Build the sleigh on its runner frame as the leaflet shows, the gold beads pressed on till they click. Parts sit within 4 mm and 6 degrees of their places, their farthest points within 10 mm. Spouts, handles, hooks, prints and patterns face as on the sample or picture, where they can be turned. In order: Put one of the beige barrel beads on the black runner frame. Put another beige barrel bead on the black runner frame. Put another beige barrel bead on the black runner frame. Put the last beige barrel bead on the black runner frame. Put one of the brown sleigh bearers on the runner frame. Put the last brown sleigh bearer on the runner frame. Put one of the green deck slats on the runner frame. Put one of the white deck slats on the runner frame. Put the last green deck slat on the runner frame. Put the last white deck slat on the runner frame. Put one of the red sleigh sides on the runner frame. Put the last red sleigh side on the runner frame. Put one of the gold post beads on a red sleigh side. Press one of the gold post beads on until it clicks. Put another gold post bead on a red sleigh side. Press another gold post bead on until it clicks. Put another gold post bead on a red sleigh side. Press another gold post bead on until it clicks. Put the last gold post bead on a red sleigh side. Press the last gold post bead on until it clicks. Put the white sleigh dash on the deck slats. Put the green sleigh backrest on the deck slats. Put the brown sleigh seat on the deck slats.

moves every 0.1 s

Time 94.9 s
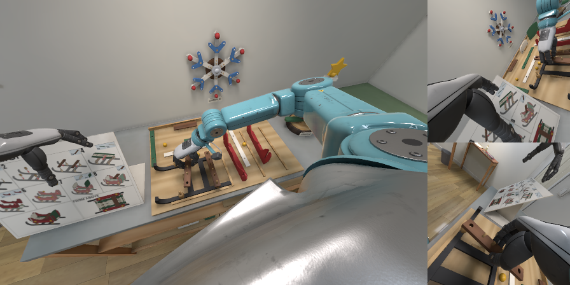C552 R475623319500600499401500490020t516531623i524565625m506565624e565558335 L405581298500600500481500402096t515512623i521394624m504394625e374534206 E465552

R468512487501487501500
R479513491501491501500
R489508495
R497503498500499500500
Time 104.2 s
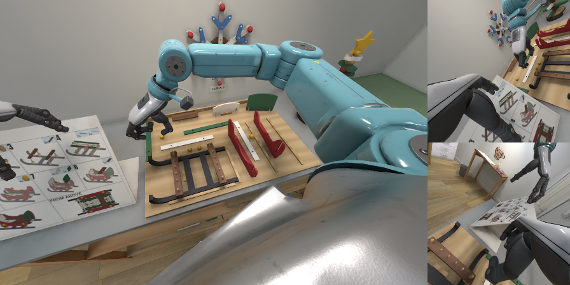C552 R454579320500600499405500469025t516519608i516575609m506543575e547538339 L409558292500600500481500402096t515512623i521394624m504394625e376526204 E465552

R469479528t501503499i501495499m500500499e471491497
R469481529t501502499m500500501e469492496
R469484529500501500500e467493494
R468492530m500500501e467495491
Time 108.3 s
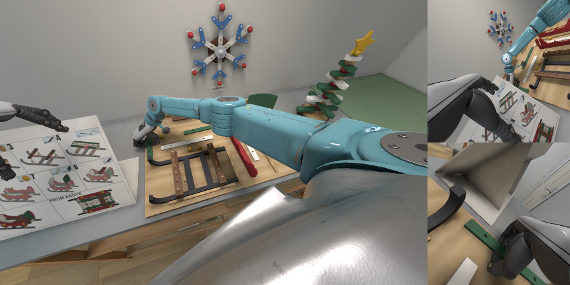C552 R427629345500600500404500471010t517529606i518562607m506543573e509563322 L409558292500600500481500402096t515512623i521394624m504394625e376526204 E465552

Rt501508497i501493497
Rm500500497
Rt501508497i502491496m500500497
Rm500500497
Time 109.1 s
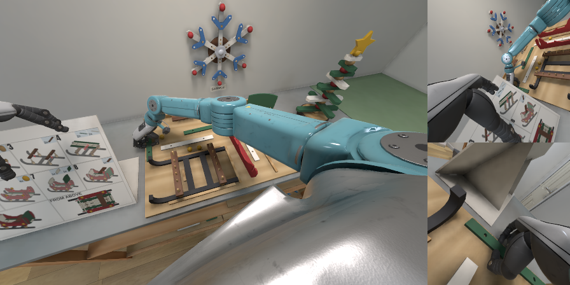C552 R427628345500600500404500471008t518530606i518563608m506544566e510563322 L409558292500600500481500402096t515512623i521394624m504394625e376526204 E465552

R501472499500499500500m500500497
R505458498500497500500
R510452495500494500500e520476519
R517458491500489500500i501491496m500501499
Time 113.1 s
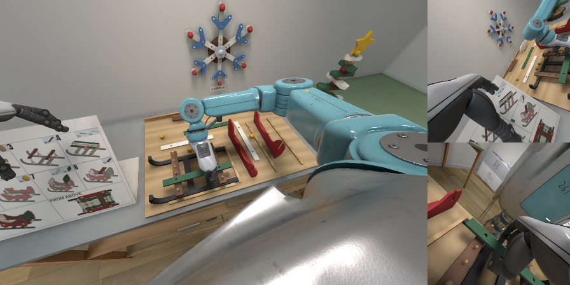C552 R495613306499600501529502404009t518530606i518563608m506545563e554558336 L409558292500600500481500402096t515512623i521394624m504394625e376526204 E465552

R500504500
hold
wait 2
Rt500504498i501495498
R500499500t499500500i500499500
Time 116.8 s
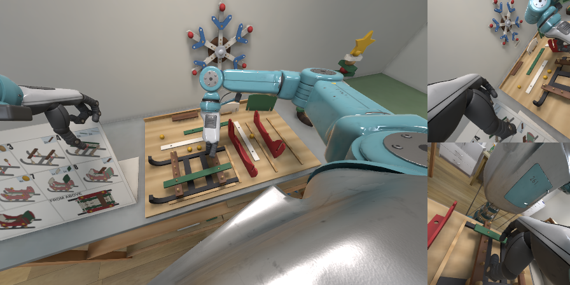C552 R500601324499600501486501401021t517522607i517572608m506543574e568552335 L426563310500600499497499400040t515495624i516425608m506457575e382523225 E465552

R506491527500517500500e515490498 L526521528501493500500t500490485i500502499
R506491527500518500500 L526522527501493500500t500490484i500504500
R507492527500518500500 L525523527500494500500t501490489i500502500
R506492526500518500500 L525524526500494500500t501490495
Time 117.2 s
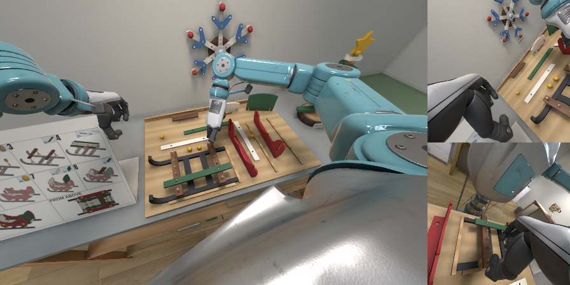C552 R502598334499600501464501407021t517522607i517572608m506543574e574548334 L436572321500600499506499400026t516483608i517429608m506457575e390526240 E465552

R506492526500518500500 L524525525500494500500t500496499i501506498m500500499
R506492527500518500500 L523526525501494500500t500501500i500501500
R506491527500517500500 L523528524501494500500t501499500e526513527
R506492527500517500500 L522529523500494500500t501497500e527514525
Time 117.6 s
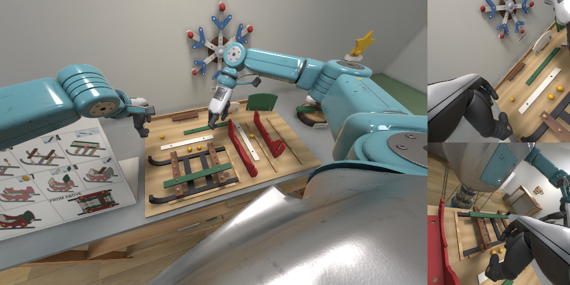C552 R505594347500600500438500422021t517522607i517572608m506543574e578546333 L447585333500600499516499401020t517479607i517431608m506457574e401531252 E465552

R506492526500518500500 L521530522500494500500t500494498i501506498m500500499e528515523
R506492526500518500500 L520532521501495500500t500499500i500499500m500500501
R506492524500516500500 L518534519501496500500m500500501
R505494520500514500500 L516536517501496500500
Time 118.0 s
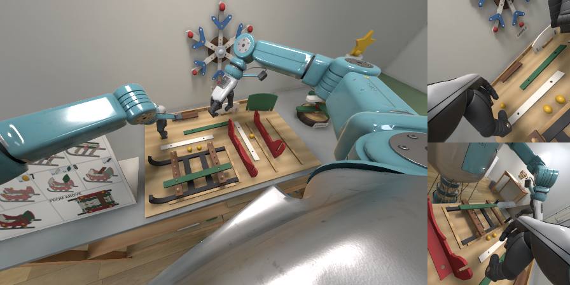C552 R508590358500600500420500440021t517522607i517572608m506543574e580545332 L456599341500600499523499403018t517476607i517431607m506457574e412539261 E465552

R502496512500508500500 L514538515501496500500e525535509
L511539512500497500500e524542504
R500500500 L507538508500498500500e521541500
L505536506e517532499
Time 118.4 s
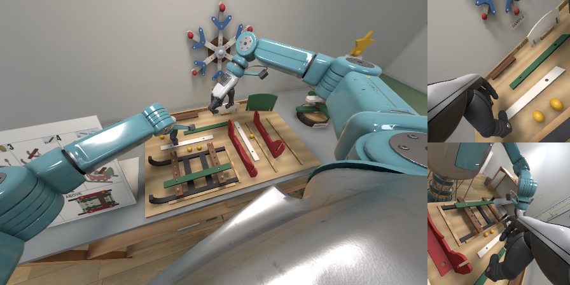C552 R508590360500600500418500443021t517522607i517572608m506543574e580545332 L460615346501600499527499404018t517476607i517430608m506457574e423555263 E465552

L503529503501499501500
L502521501
L500511500
R500500500 L500504500
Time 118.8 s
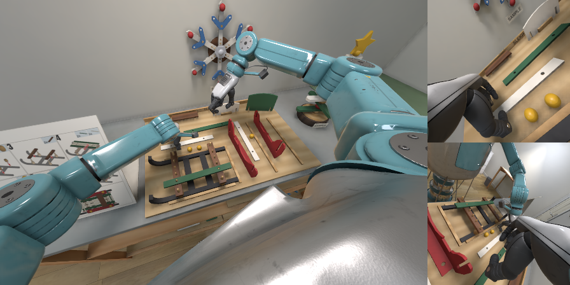C552 R508590360500600500418500443021t517522607i517572608m506543574e581544332 L461623347500600500527500404018t517476607i517430608m506457574e427561263 E465552

hold
hold
hold
L499504501
L498509502500499499500
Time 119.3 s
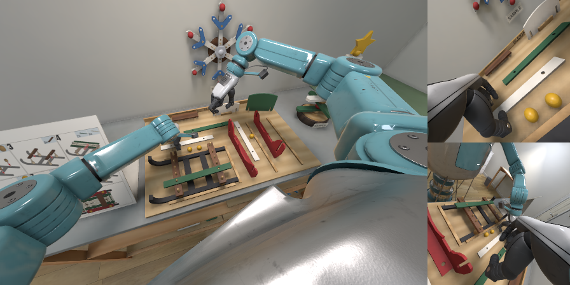C552 R508590360500600500418500443021t517522607i517572608m506543574e581544332 L460624347500600500528500404018t517476607i517430608m506457574e427561263 E465552

L499512501
L500511501
L500509500e505510497
L500507500e504510497
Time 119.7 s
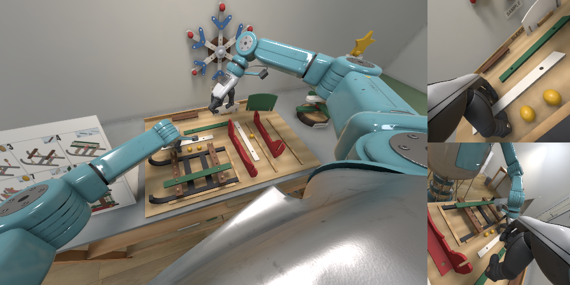C552 R508590360500600500418500443021t517522607i517572608m506543574e581545332 L460629347501600500528500404018t517476607i517430607m506457574e429565262 E465552

L500504500
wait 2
Lt501495500i501504501
hold
Li500504501
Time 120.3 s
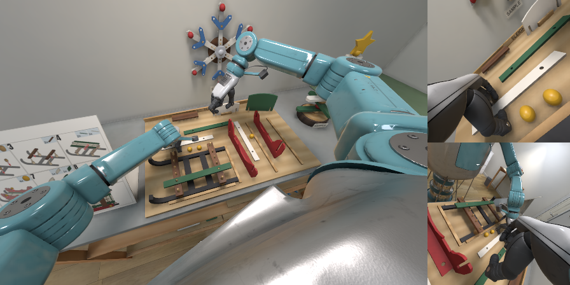C552 R508590360500600500418500443021t517522607i517572608m506543574e581545332 L460629348501600500528500404014t517474607i518432607m506457574e430566262 E465552

Li500505500
L500503499t500498500
Lt500498500i500505500
Lt500497500i500504501
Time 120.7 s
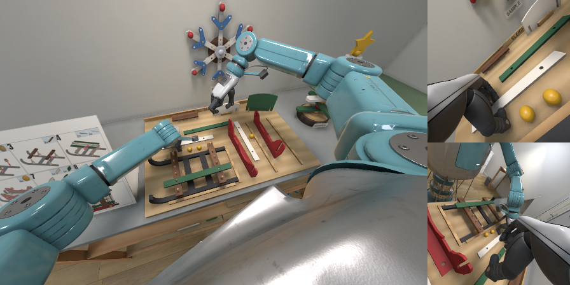C552 R508590360500600500418500443021t517522607i517572608m506543574e581545332 L460629348501600500528500404009t517471607i518437608m506457574e430566262 E465552

Lt500500499i500501500
Lt500497498i501504498m500500497
Lt500493497i501507497
Lm500500497
L500502499t501492497i501508497m500500497
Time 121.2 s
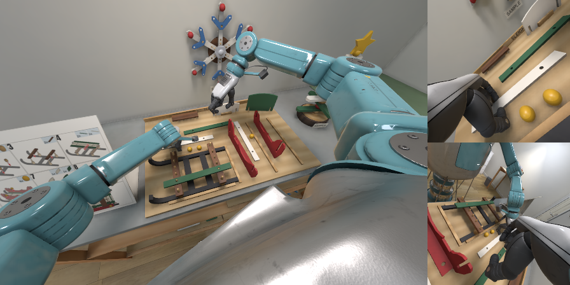C552 R508590360500600500418500443021t517522607i517572608m506543574e581545332 L460629348501600500528500404009t517470606i518437607m506457571e430566262 E465552

Lm500500497
Li502509497m500500497
Lm500500497
L500495499
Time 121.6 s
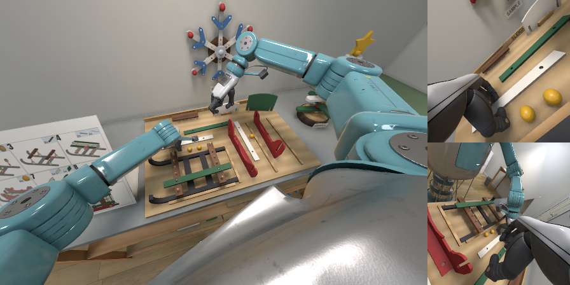C552 R508590360500600500418500443021t517522607i517572608m506543574e581545332 L460629348500600500528500404008t518470606i518437607m506457567e429566262 E465552

L501483498m500500497
L502467496
L503457490
L507456481m500499498
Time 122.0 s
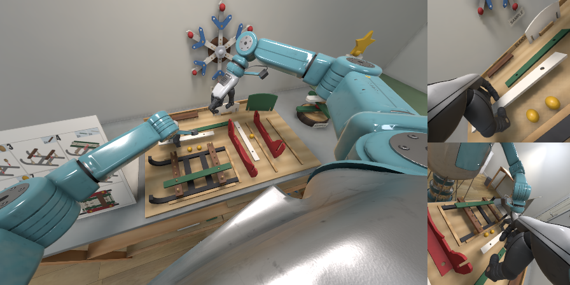C552 R508590360500600500418500443021t517522607i517572608m506543574e581545332 L461617345501600500528500404008t518470606i519437608m506457565e424561262 E465552

L511462471e479485496
L515472462e481489494
L517484456e484497493
L518495454e488504492
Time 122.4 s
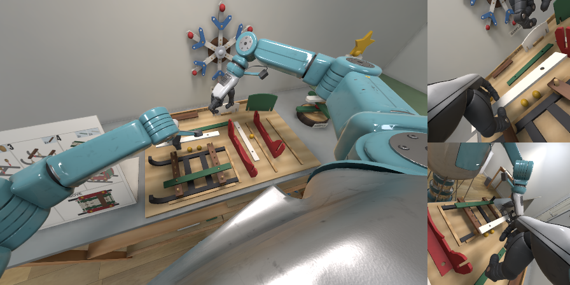C552 R508590360500600500418500443021t517522607i517572608m506543574e581545332 L467604330500600501528501404009t518470606i519437608m506456563e416558259 E465552

L517504454e492509493
L514511462
L510518475
L505515488499501500500
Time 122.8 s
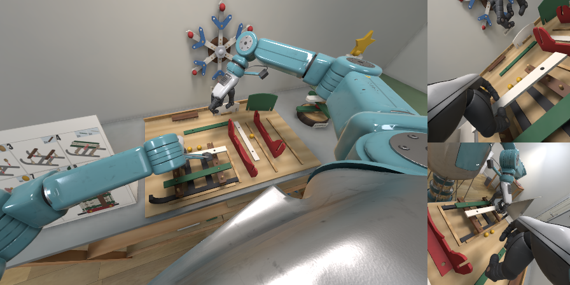C552 R508590360500600500418500443021t517522607i517572608m506543574e581544332 L472607315500600501528501404009t518470606i519437608m506456563e414562256 E465552

L502509496
L501502499499500500500
hold
L500500500
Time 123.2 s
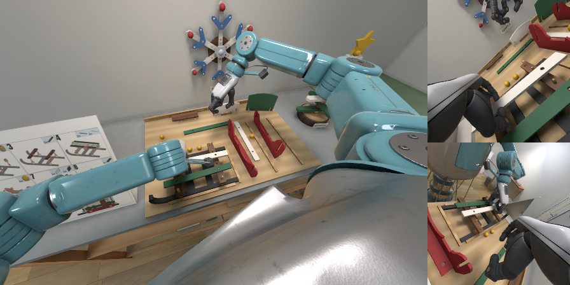C552 R508590360500600500418500443021t517522607i517572608m506543574e581544332 L473610313500600500528499404009t518470606i519437608m506456563e414563256 E465552

hold
hold
L499500500501499500500
L499500500503498499500
L499501499504498498500
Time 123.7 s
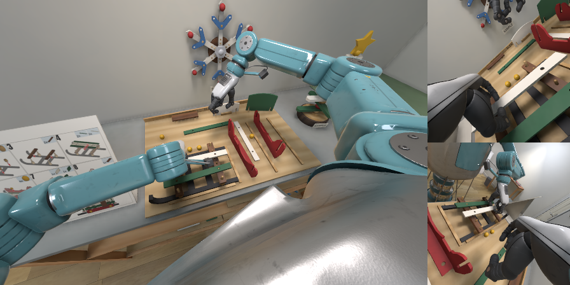C552 R508590360500600500418500443021t517522607i517572608m506543574e581544332 L473610313501600501529501404009t518470606i519437608m506456563e414563256 E465552

L499503499
L499505500500499500500
L500505501
L500505500
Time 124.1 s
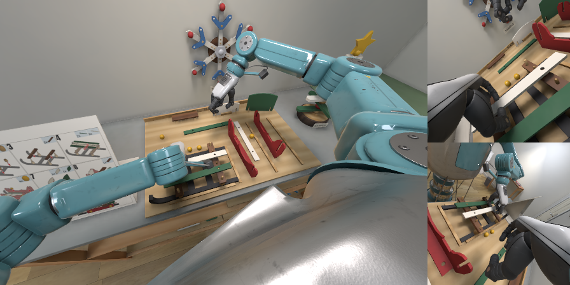C552 R508590360500600500418500443021t517522607i517572608m506543574e581544332 L473612313502600503531502405009t518470606i519437608m506456563e413565255 E465552

L500504500
L500504500
L500505500
L500504500
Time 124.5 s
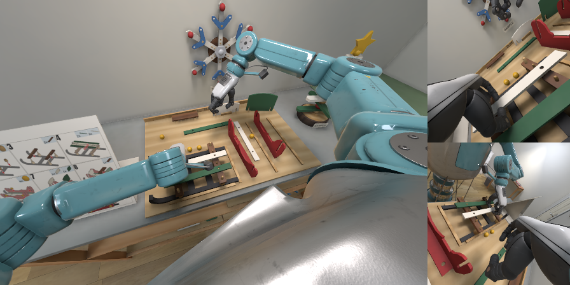C552 R508590360500600500418500443021t517522607i517572608m506543574e581544332 L473614313502600503531503405009t518470606i519437608m506456563e414566254 E465552

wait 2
Lt501494498i501507497
L501499500t500498499i500502499
L501498500t500501500i500499500
L500498500t500502500
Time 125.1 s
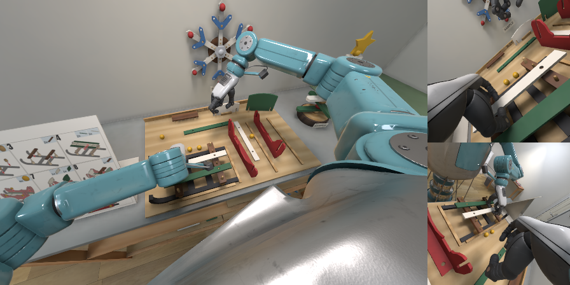C552 R508590360500600500418500443021t517522607i517572608m506543574e581544332 L473614313502600503531503405009t518470607i519436608m506456563e414566254 E465552

L500498500t500503500i500498500
L500497500t500501500i500500499
L503494499t500503500i500497500
L507491498t499508500i499491500m500501504
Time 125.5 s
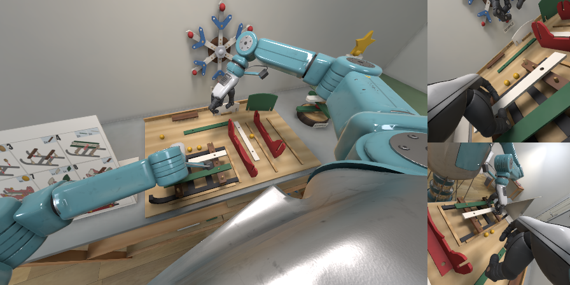C552 R508590360500600500418500443021t517522607i517572608m506543574e581544332 L473612313502600503531503405013t518473607i519435608m506456563e414565255 E465552

L514491496499501501500i498491500m500500506e509493508
L520494495498502501500m500500506
L522499494498502501500m500500506
L521504494498501501500t499500500m500501505
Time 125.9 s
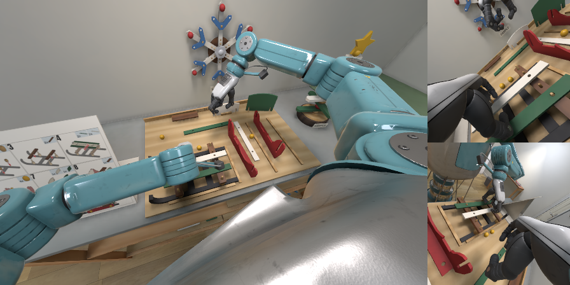C552 R508590360500600500418500443021t517522607i517572608m506543574e580545332 L480610311501600501528501404024t517480607i517426608m506456570e419564258 E465552

L515508496
L509510498499501500500m500500502e509511499
L504510499e505514496
L501509499e503512495
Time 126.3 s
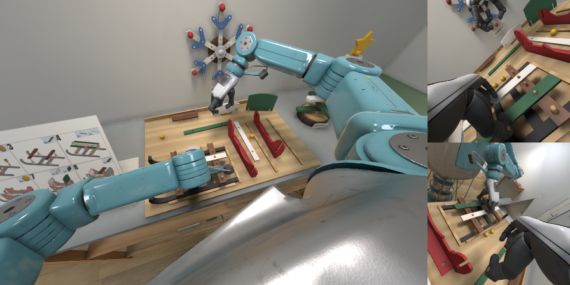C552 R508590360500600500418500443021t517522607i517572608m506543574e581545332 L485613310500600499528500404024t516480607i517426608m506457574e423568258 E465552

L500508500
L500510499
L500512499
L500513499e502512495
